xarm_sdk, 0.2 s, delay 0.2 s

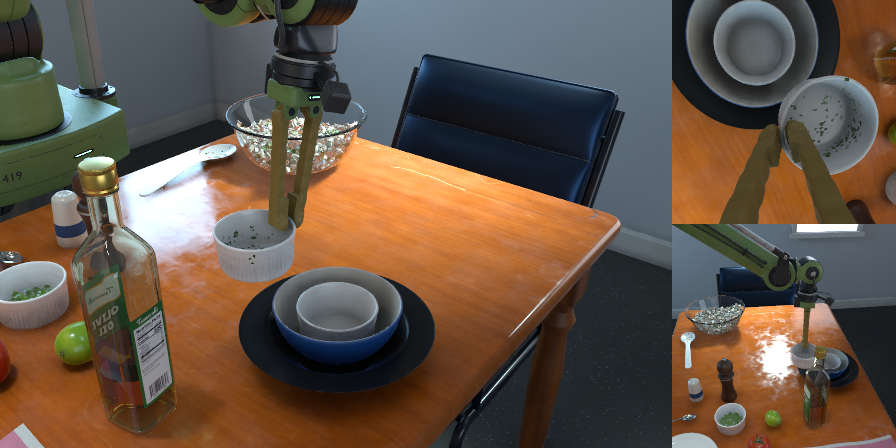R 789 -38 153, -4 -16 -99, -14 -98 16, 3. Camera 1268 -532 523, -55 68 -49, 77 63 0
arm.set_servo_cartesian([789.0, -38.1, 152.7, 170.5, 0.7, -8.5])
arm.set_gripper_position(30)

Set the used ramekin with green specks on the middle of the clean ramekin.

arm.set_servo_cartesian([868.1, -11.7, 144.4, 170.6, 0.3, -8.4])
arm.set_gripper_position(0)
